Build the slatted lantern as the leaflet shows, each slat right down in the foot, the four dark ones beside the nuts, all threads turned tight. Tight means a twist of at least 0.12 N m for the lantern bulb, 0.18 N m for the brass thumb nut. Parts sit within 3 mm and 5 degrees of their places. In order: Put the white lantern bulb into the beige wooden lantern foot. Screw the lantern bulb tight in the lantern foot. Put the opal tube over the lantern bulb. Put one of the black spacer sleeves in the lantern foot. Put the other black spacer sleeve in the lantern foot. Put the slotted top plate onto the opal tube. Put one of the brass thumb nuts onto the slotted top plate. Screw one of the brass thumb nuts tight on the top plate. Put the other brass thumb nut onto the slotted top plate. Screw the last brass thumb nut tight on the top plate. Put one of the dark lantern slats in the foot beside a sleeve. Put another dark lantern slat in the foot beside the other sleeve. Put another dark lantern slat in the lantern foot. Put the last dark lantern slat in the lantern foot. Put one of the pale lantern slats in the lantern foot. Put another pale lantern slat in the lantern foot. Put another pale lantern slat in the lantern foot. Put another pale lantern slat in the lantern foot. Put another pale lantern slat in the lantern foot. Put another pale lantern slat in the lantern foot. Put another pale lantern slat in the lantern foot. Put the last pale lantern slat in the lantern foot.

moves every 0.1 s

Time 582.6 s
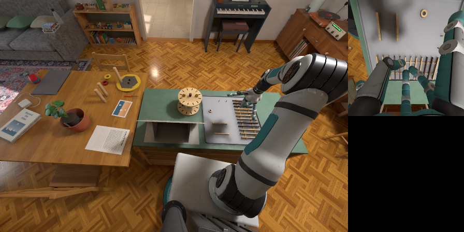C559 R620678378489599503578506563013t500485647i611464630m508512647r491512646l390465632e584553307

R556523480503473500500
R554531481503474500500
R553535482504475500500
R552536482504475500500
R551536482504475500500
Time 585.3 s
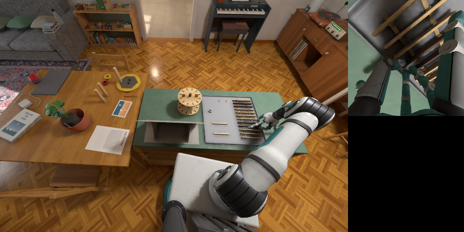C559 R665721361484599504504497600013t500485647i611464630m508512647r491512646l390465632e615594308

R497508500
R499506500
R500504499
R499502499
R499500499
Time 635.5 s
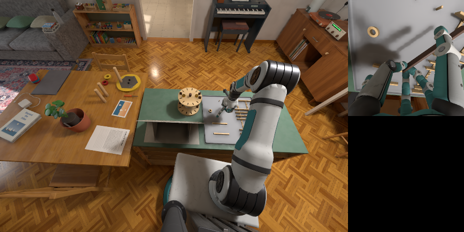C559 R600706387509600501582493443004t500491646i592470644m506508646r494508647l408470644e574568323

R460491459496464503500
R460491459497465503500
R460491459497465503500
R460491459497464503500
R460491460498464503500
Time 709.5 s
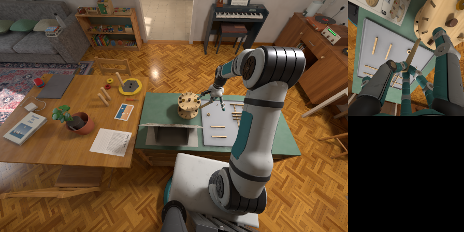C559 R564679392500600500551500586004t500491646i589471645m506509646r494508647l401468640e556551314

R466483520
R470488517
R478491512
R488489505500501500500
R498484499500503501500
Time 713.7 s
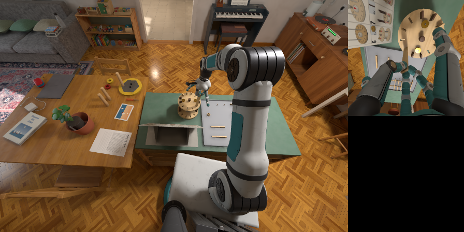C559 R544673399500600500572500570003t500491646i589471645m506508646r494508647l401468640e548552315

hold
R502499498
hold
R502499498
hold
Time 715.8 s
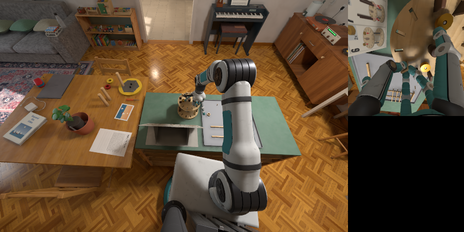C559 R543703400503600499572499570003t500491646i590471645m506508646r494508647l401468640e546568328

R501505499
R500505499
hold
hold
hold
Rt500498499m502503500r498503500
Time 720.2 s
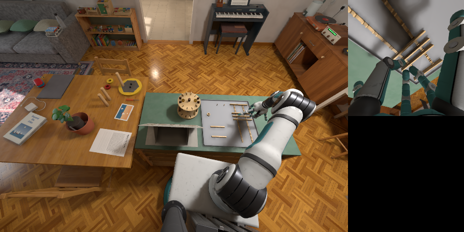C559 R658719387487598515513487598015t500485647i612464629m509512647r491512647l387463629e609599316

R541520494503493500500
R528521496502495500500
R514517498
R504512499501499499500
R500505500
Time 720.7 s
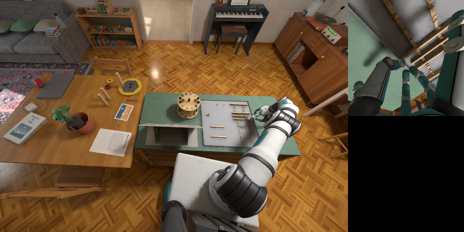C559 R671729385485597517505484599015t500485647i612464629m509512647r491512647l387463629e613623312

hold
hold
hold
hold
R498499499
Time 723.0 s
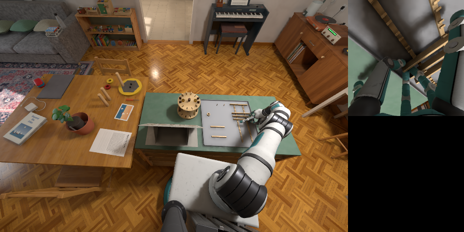C559 R666740385486598516505485599015t500485647i612464629m509512647r491512647l387463629e612628313

Rt500506500m497496500r503496500
Rm497495500r504495500
Rt500506500m497495500r504495500
Rt500501499m497496500
Rt500506496i499500501m496496496r504495496l501501501
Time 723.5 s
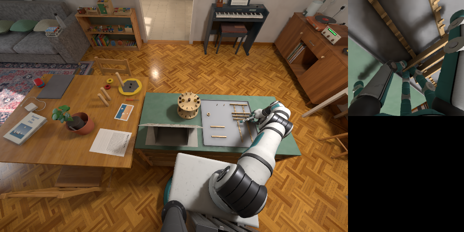C559 R666740385486598516505485599006t500490648i612464629m507509649r493509649l387463629e612628313

Rt500511493i496501504m494492493r506492493l505502504
Rt500515491i494502505m492490491r508490491l506502505
R498496499i494502505l506502505
R497490499i494502505l506502505
R492482502i494502505l506502505
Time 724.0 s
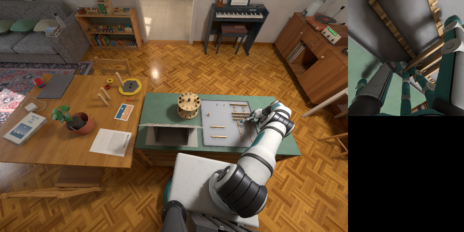C559 R666739385486598516505485599003t500491647i606466635m506508647r494508647l394466635e612625313

R484475505499500499500i494502504l506502504
R471472510498500498500i494502504l506502504
R456472516497499497500i494502504l506502504
R445476520496499497500i493502504l507502504
R440480522496500496500i493502504l507502504
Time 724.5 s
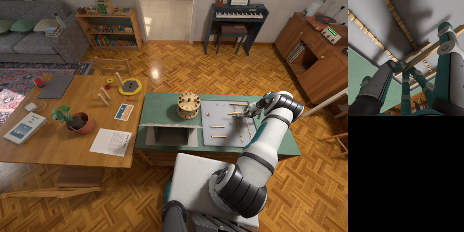C559 R648726392490599512503488599003t500491647i597468641m506508647r494508647l403469641e604602321

R438483523495500496500
R438484524495499497500i495502503l505502502
R438484524496499497500
R438484523496500496500
R439485521496500496500
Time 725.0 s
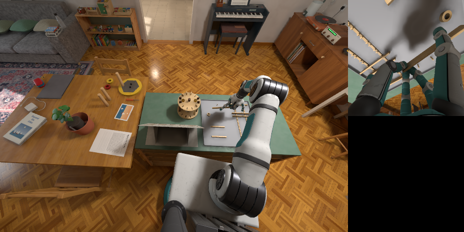C559 R615717405497600504502496600003t500491647i590471645m506508647r494508647l411471645e584590330

R440488518496500497500
R446487512
R454484507499499500500
R466474502
R478462500
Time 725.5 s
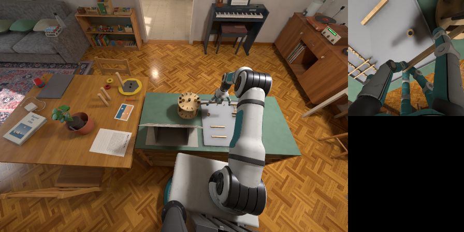C559 R589709411501600500502500600003t500491647i590471645m506508647r494508647l411471645e569583332

R484453499
R483450499m492491493r507491494
R477452499
R469457500
R463465500
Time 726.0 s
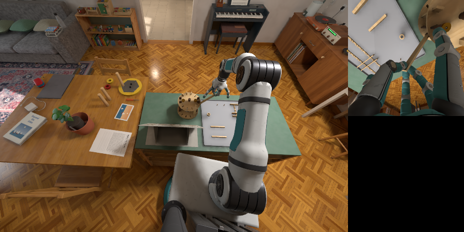C559 R576684412500600500502500600003t500491646i590471645m506508647r494508647l411471645e562567326

R460472500
R460480500
R461486499
R469490499
R481491499
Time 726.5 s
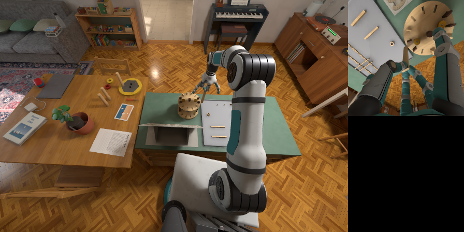C559 R556674412501600500502500600003t500491646i590471645m506508647r494508647l411471645e552561323

R494486498
R502477497500498500500
R501468496500494500500
R492463493500489501500
R478467489500484501500
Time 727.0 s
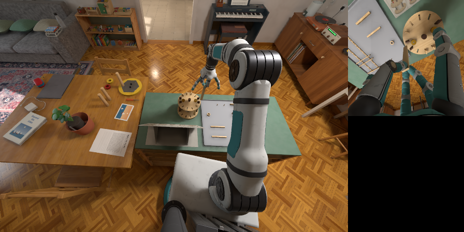C559 R552661411500600500493500600003t500491646i590471645m506508647r494508647l411471645e551555318

R464478485499478500500
R455490482499474500500
R450497480500472500500
R451504480500473500500
R456511481500475500500
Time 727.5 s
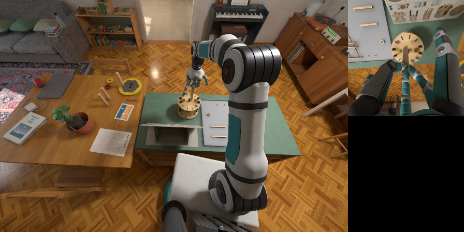C559 R529656402501600500448500586003t500491646i590471645m506508647r494508647l411471645e541549311

R467517485500480501500
R479518490500487501500
R490514495500493501500
R497508497
R500503498500500500500
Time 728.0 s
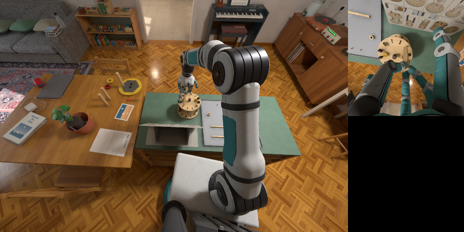C559 R518664398500600500430500572003t500491646i590471645m506508647r494508647l411471645e537550312

hold
hold
Rt500514491m494490493
hold
hold
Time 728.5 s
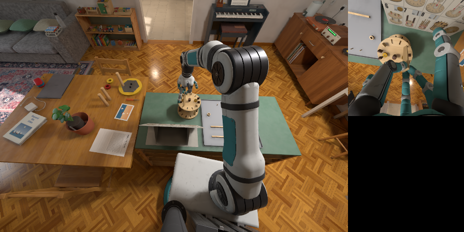C559 R518664398501600500431501572003t500491646i590471645m506508647r494508647l411471645e537550312

hold
R503499498
hold
hold
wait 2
R500500500
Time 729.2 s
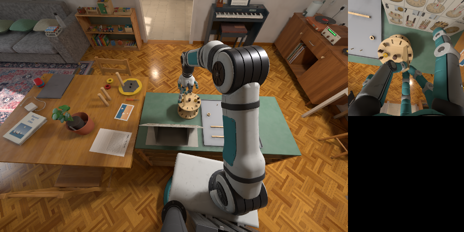C559 R518664398501600500431500572003t500491646i590471645m506508647r494508647l411471645e537550312

R499501501
R499501502
R498501502
R498502502
R498503502
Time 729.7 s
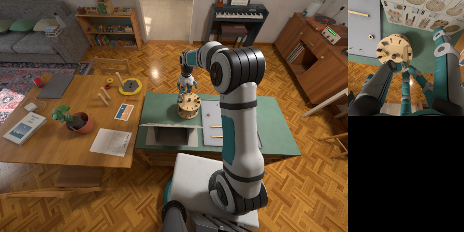C559 R517666399501600500431501572003t500491646i590471645m506508647r494508647l411471645e536552313

R498503502
R499503501
R500503500
R500504499
R501504499
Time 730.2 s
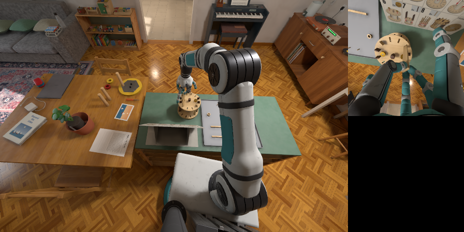C559 R516668401501600500431501572003t500491646i590471645m506508647r494508647l411471645e536553315

R501504498
R501504498
R501505498
R501504499
R501503499
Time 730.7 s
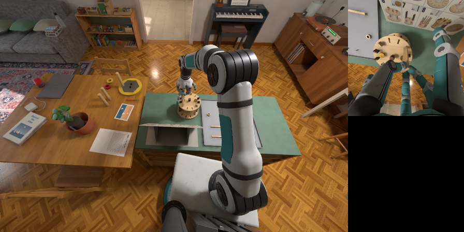C559 R516671400501600500431501572003t500491646i590471645m506508647r494508647l411471645e535555316

R501502499
hold
hold
R501499498
hold
hold
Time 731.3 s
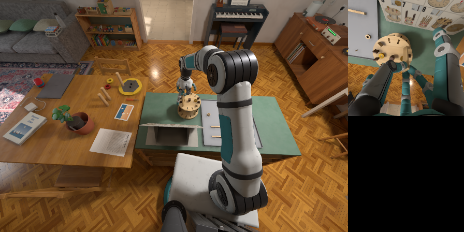C559 R516672400501600500431500572003t500491646i590471645m506508647r494508647l411471645e535555316

R502508496502500501500
R504519494503500502500
R503529494503500502500
R502536497
R501539499
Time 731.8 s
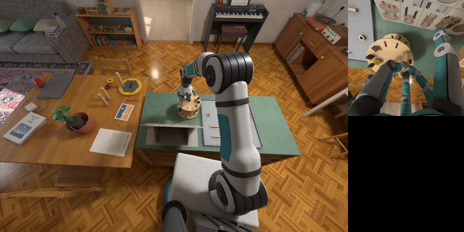C559 R517687399498600503431497572003t500491646i590471645m506508647r494508647l411471645e535558319

R501536499
R501529498
R501522498
R501515499
R501511499
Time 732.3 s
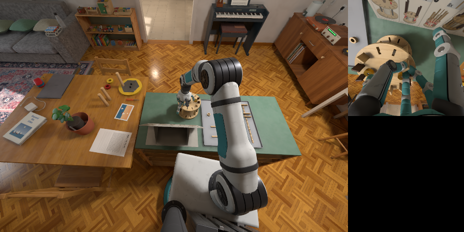C559 R517700399498600503431497572003t500491646i590471645m506508647r494508647l411471645e534566325

R501508499
R501507498
R501505499
R501503499
hold
hold
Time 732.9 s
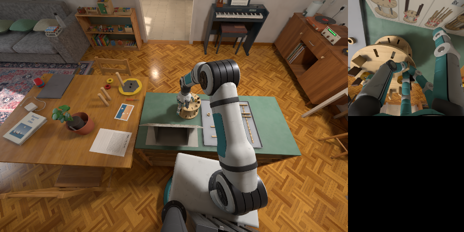C559 R517703399498600503431496572005t500491646i590471645m506509647r494509648l411471645e534569326

Rt500507496m497495497r504495497
Rt500499500m500499500r500499500
Rm500501500r500501500
Rm500501500r499501500
Rt500500499m500501499
R501496499t500499499i502499499m500501499r499501499l498499499
R502490498t500496499m502502499r498503499
R505483498500501500500t500496500m501502500
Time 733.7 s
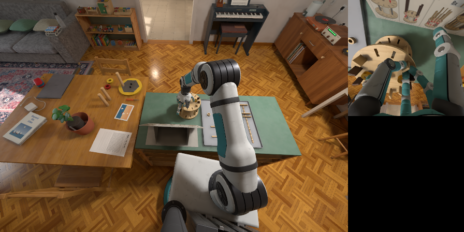C559 R517702399498600503431496572009t500488646i591471645m508511646r492510647l410471644e534568325

R515475498501502500500i504499498l496499498
R527471498501504501500i512496493l488496493
R543475497502506502500i516495489l485495491
R557484496503508502500i514495490l485495490
R565493496503509502500i510497491r500499500l489496492
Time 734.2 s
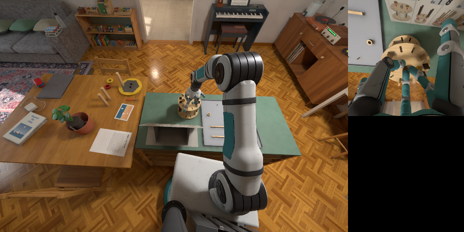C559 R535691398497600507438493578014t500485646i605466636m508512647r491513647l395466636e544558320

R567497497503510502500i507498494l493498494
R568499496503510502500l496499496
R568499496503509502500i503499498
R568499495503509502500i504499496l496499496
R568499496503510502500i503499497l496499496
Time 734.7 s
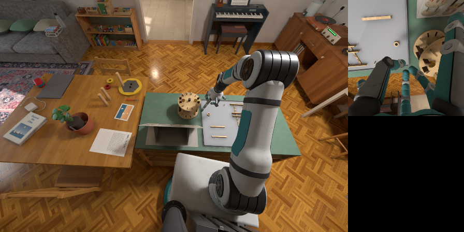C559 R571690397494599513453485587014t500485646i611464631m508512647r491512647l391465633e562556317

R568499496503510503500i502499498
R568499496503510503500
R568499496503510502500
R567499495503509503500
R567499495503509503500
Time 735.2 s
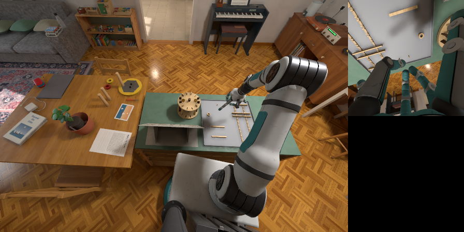C559 R607690395491598520471478593014t500485646i613463629m508512647r491512647l391465633e580560315

R568499496503510503500
R567499496503510503500
R566501496502509503500
R562510496502508503500
R556522497503508503500
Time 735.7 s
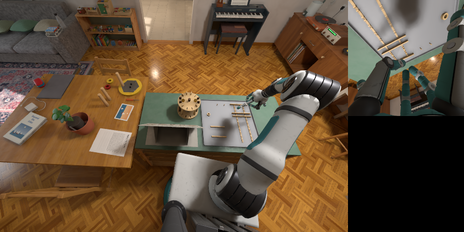C559 R643692394488596526488473596014t500485646i613463629m508512647r491512647l391465633e598572313

R548536497502508503500
R541546497502506502500
R537551498502506502500
R534551498502506502500
R527548498502504501500
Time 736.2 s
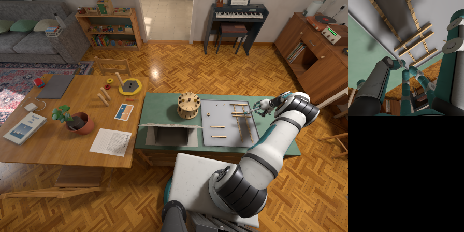C559 R666716393486594530502470595014t500485646i613463629m508512647r491512647l391465633e612604313

R519542498502503500500
R509529499501502500500
R502517499
R499507500
hold
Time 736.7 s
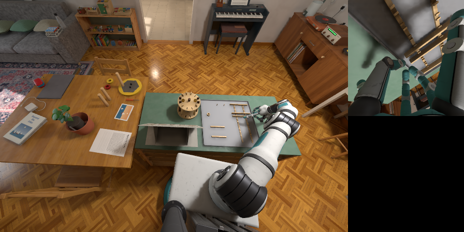C559 R672731392486594531505469595014t500485646i613463629m508512647r491512647l391465633e614624311

R499499500
hold
hold
R495501500
R491505500
R489510500
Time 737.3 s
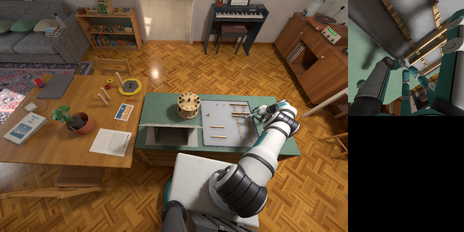C559 R670732393486594532504469595014t500485646i613463629m508512647r491512647l391465633e614623312

R488513501499500500500
R490513500
R494510500
R497508499
R498506499
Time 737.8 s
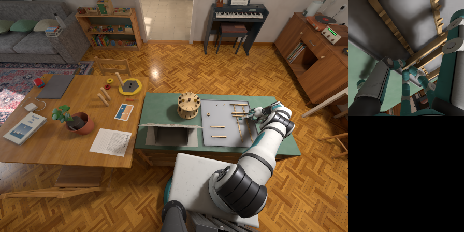C559 R666739393486594531504470595014t500485646i613463629m508512647r491512647l391465633e612627313

R499504499
R499502499
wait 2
R499499499
hold
Rt500502501m498497500r503497500
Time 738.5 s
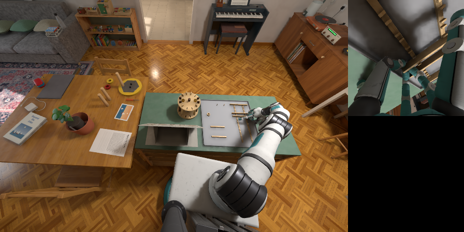C559 R666740393486594531505470595014t500485646i613463629m508512647r491512647l391465633e612630312

Rt500504501m497496500r504496500l496498496
Rt500505500m497495500r504496500
Rt500506500m497495500r504495500
Rt500503499m496494501r505494501
Rt500503498m497497498r504495500
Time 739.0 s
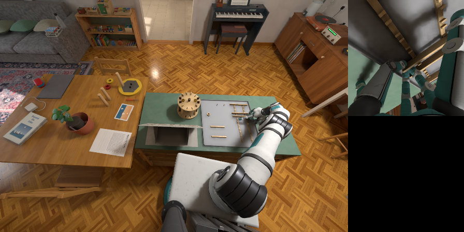C559 R666740393486594531505470595006t500489648i613463629m507508650r494508650l390464632e612630313

Rt500508495i497501503m495494494r505494494l499500499
Rt500513492i494502505m492491490r508491490l502501502
R499496499t500514491i494502505m491489490r508490489l505502505
R499490499t500513492i494502505m492490492r508490491l507502505
R494484498500501500500i494502505l507502505
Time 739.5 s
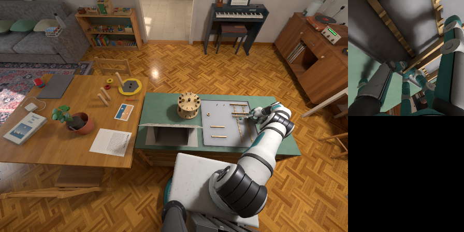C559 R666738393486594531505470595003t500491646i606465635m506508647r494508647l396466637e612627313

R486477495499503500500i494502505r507490493l506502505
R477475491497506501500i494502504l506502504
R468477487496508502500i494502504m492489492l506502504
R461481484495510502500
R453484481494512502500i494502503l504501502
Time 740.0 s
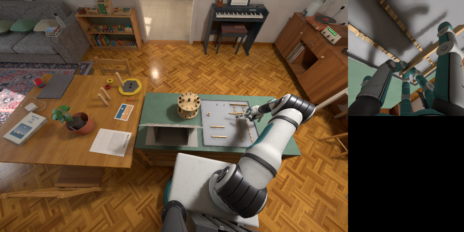C559 R651727387488596527519476595003t500491646i598468641m506508647r494508647l404469642e609599316

R445487478493515502500
R440489476492516502500i495501502r507491493l503501501
R439490475492517502500i495502502m491489492l503501501
R439491475493517501500l503501502
R440491475493517501500i497501502l504501502
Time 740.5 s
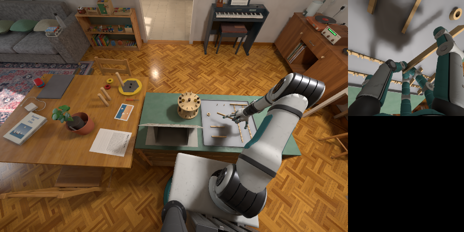C559 R619722374493598517549488587003t500491646i590471644m506508647r494508647l408470644e595576318

R440491475493516501500
R440490475493517501500
R440490475494517500500
R441491476494517500500
R441491476494517500500r507491494
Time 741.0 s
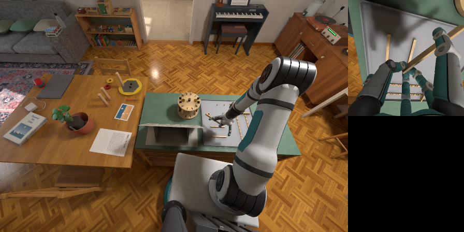C559 R587717361498600507573497568003t500491646i589471645m506508647r494508647l411471645e577562318

R441490476494518499500
R445491483495516499500
R451493494496513500500
R462490507497509500500
R472485518498505500500m491488491r506492494
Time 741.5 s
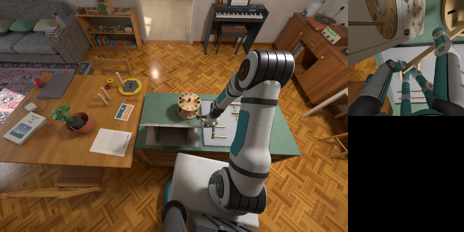C559 R561712358501600500587499550003t500491646i589471645m506508647r494508647l411471645e558556318

R483474519
R490462515
R493454513
R493452514
R490454520
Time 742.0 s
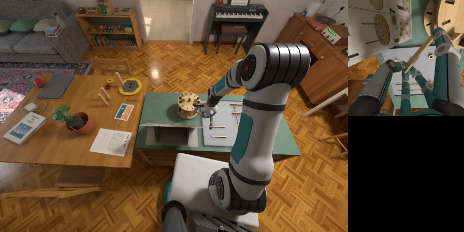C559 R555690368501600500587500549003t500491646i589471645m505508647r493508647l411471645e553546309

R486458526
R483466531t499513492r507493495
R481473533
R481480534
R482486532
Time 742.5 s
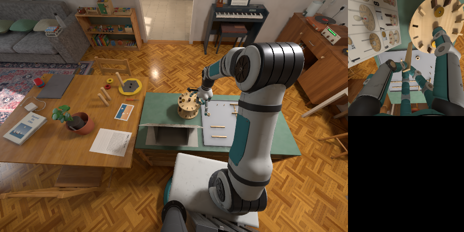C559 R545675385501600499587500549003t500491646i589471645m505508647r493508648l411471645e548545308

R486490527
R490492519
R496488508501502501500
R501484497501504501500
R498480494501510500500
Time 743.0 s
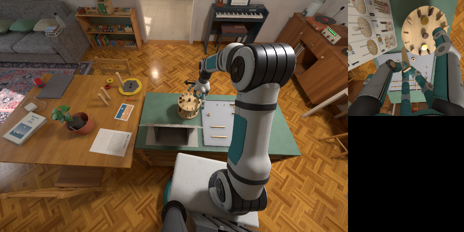C559 R542669391500600500590500545003t500491646i589471645m505508647r493508648l411471645e547547309

R491479495500517500500t499513492m492487491r507494495
R481483501500525500500t499513492
R473489506500531500500t499513492
R469495507500533500500t498513492
R470497507500532500500t499513492m494487492r509489492
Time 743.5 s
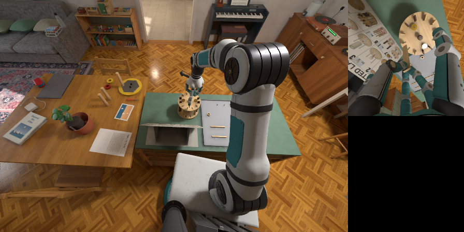C559 R529663394500600500600499494003t500491646i589471645m505508647r493508648l411471645e542546308

R477500505500525500500t499513492
R486502503501517501500t498513492m493487491
R493502501501509501500t498513492m493487491r509490492
R499501499t498513492
Rt498513492
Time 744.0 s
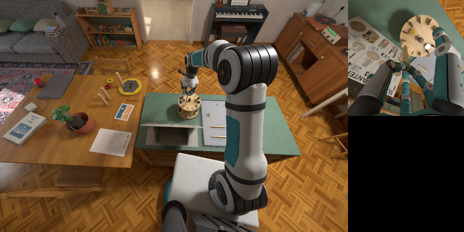C559 R523664395500600500596500472003t500491646i589471645m505508647r493508647l411471645e539548310

R501500499t498513492m494487491
Rt498513492
Rt498513492
Rt498513492
R502499498500500499500t498513492
R502500497t498513492
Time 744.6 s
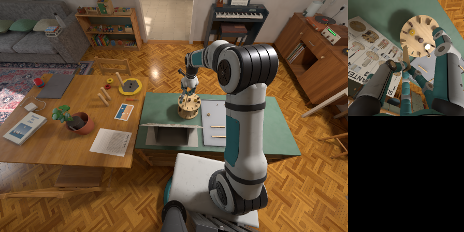C559 R523664395501600500596500473003t500491646i589471645m505508646r493508647l411471645e539548310

R503502497500500499500t498513492
R503502496500500498500t498513492m495486492
R504503496500500498500t498513492
R503503496501500498500t498513492
R503503497501500498500t498513492r509489492
